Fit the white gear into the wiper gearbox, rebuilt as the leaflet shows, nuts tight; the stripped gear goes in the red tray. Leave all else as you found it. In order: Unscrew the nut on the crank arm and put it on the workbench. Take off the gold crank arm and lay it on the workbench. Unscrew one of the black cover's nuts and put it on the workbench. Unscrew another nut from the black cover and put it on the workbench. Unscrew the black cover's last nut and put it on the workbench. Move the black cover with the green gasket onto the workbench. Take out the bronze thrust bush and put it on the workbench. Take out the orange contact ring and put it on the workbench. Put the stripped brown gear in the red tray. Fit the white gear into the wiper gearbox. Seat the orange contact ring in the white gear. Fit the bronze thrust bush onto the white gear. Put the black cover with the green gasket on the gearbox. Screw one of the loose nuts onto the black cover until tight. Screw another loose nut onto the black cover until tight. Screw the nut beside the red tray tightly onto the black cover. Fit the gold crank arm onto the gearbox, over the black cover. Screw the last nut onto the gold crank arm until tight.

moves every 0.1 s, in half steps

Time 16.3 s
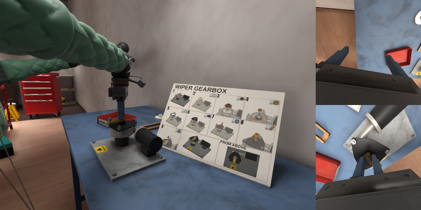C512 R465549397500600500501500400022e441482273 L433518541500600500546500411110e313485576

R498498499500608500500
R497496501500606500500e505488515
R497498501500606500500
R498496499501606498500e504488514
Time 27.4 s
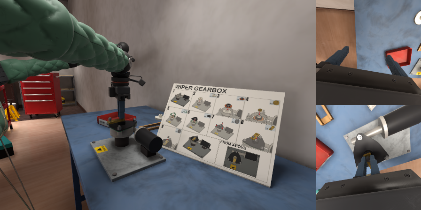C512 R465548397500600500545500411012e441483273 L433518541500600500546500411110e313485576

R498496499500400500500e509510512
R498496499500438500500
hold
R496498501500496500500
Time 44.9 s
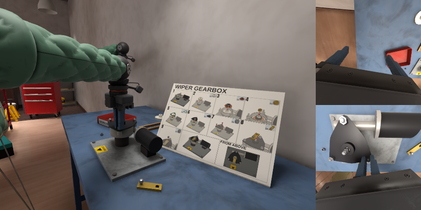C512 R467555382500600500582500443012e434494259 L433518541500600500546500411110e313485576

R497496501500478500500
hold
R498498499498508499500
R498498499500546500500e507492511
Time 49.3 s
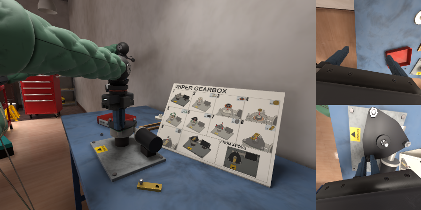C512 R467554382500600500549500587012e434488260 L433518541500600500546500411110e313485576

R497496501500392500500e507500509
R497496501500392500500
R497498501500394500500
R497496501500392500500e509504510
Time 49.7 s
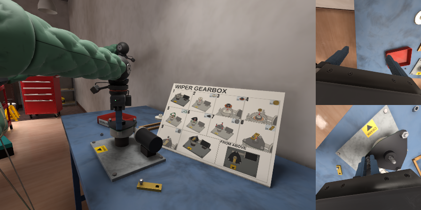C512 R467554382500600500470500595012e434489260 L433518541500600500546500411110e313485576

R497496501500394500500
R497496501500394500500e508506507
R497496501502394501500
R497496501502394501500e507504509
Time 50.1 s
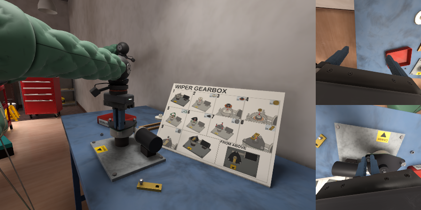C512 R467554382500600500411500545012e434490260 L433518541500600500546500411110e313485576

R497496501500394500500
R497496501500394500500e509502512
R497496501500394500500
R497498501500394500500e509502512
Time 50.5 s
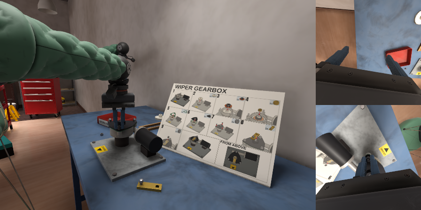C512 R467554382500600500406500467012e434491260 L433518541500600500546500411110e313485576

R497498501500392500500
R497498501500392500500
R497496501500392500500e509504512
R496496501500392500500
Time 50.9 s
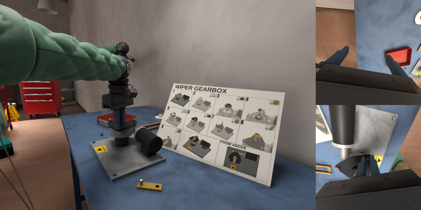C512 R467554382501600500459500409012e434492260 L433518541500600500546500411110e313485576

R496496501500394500500e509502512
R496496501499392502500
R496496501499394502500
R496496501500394500500e509504512
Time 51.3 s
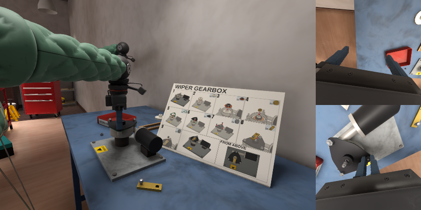C512 R467554382500600500538500408012e435493260 L433518541500600500546500411110e313485576

R496496501500396500500
R496498501500402500510e509500512
R496498501500438500500
R496498501500480500500
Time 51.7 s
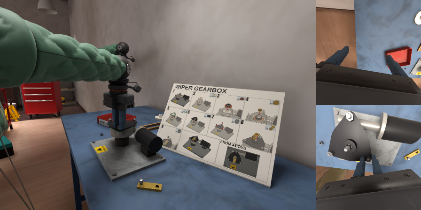C512 R467554382500600500586500448020e434493259 L433518541500600500546500411110e313485576

hold
R500496500500508500500
R500496500500544500500
R497496501500584500500
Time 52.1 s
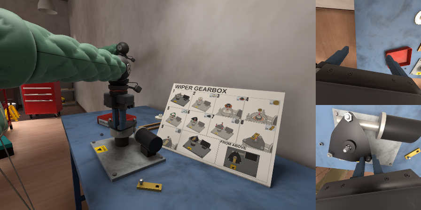C512 R467554382500600500580500440022e434494259 L433518541500600500546500411110e313485576

R496496501500604500500e508494513
R496496501500606500500
R497496501500608500500e508492513
R498498499500606500500
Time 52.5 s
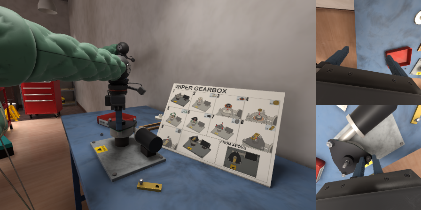C512 R466554382500600500523500403022e434492260 L433518541500600500546500411110e313485576

R498496499500606500500
R498496499500606500500e507494511
R497498501500608500500
R497496501500608500500e508492513
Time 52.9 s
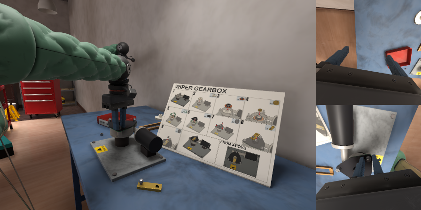C512 R467554382500600500446500416022e434492260 L433518541500600500546500411110e313485576

R496496501500606500500
R498496499498606499500e508490513
R498498499498606499500
R497496501501606498500
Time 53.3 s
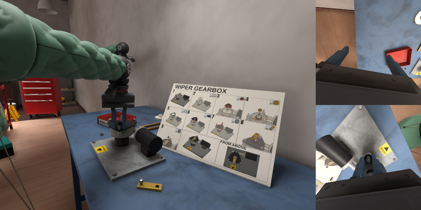C512 R467554382500600500400500491022e434490260 L433518541500600500546500411110e313485576

R497496501501606498500e507494511
R498496499500606500500
R497496501500606500500e508490513
R496498501500606500500
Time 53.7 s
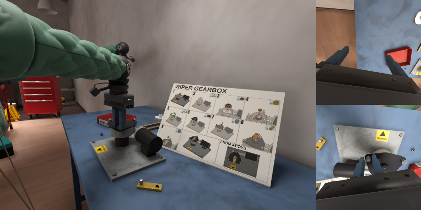C512 R467554382500600500425500566022e434489260 L433518541500600500546500411110e313485576

R497496501500606500500
R497498501500606500500e508492513
R497496501500606500500
R496496501500606500500
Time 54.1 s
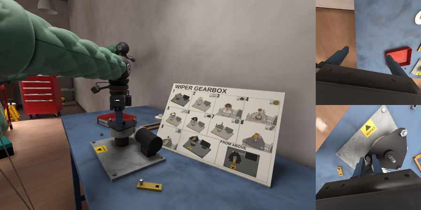C512 R467554382500600500495500600022e434488260 L433518541500600500546500411110e313485576

R496498499500606500500e507494511
R498496499498608499500
R497496501498606499500
R497498501500602500500e508492513
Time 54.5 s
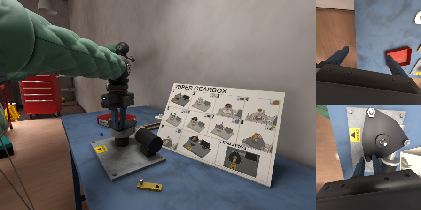C512 R467554382500600500568500573022e434487260 L433518541500600500546500411110e313485576

R498496499500564500500
hold
hold
R497498501500500500486
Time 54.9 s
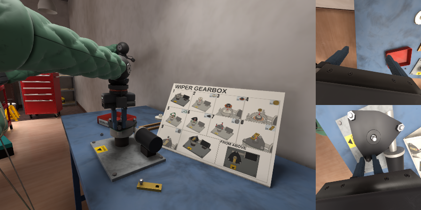C512 R467554382500600500586500551022e434486260 L433518541500600500546500411110e313485576

hold
hold
hold
hold
hold
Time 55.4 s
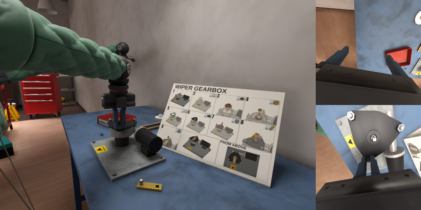C512 R467554382500600500586500551012e434486260 L433518541500600500546500411110e313485576

R497496501501454498495
R497496501501410498500e509504512
R497496501500394500500
R497496501500396500500e509506510
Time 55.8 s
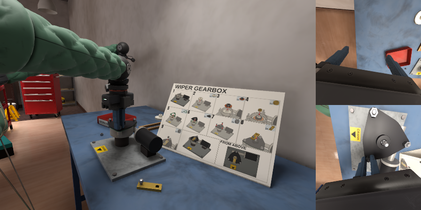C512 R467554382500600500548500588012e434487260 L433518541500600500546500411110e313485576

R497496501500394500500
R497496501500392500500e508504507
R497496501500394500500
R497496501500392500500e507500509
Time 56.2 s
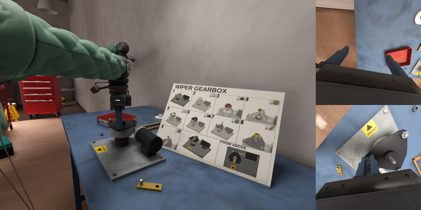C512 R467554382500600500471500596012e434489260 L433518541500600500546500411110e313485576

R497496501500392500500
R497496501500392500500
R497496501500394500500e509500512
R497496501502394501500
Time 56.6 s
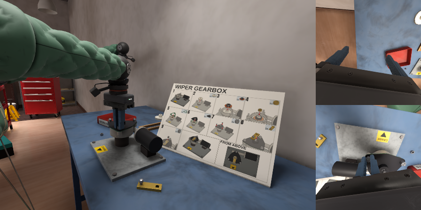C512 R467554382500600500411500545012e434490260 L433518541500600500546500411110e313485576

R497496501500392500500
R497496501500394500500e509502512
R497496501500392500500
R497496501500392500500
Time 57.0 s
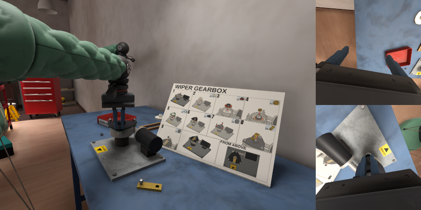C512 R467554382500600500406500466012e434491260 L433518541500600500546500411110e313485576

R497496501500394500500e509502512
R497496501500392500500
R497496501500392500500
R496496501500394500500e509504512
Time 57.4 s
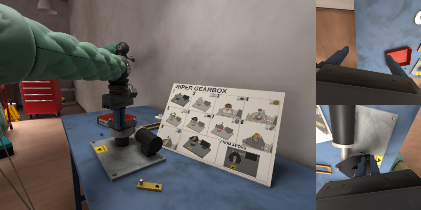C512 R467554382500600500459500409012e434492260 L433518541500600500546500411110e313485576

R496496501500394500500
R496496501499392502500
R496496501500394500500e509502512
R496496501500392500500
